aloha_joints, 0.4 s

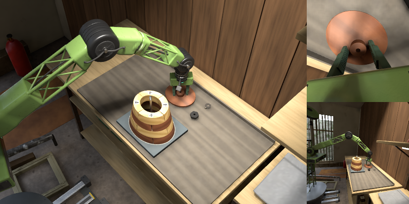R joints -1 60 71 0 48 115, 1060 16 36, 1 0 -100, -91 41 -1, 56. Torso joints 706. Base. Camera 430 -975 1372, 28 58 -77, 89 -45 -2
[-0.016, 1.055, 1.237, 0.000, 0.843, 2.005, 0.54, 0.706, 0.000, 0.000, 0.000]

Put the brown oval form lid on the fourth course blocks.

[-0.016, 1.058, 1.231, -0.002, 0.854, 2.001, 0.24, 0.706, 0.000, 0.000, 0.000]
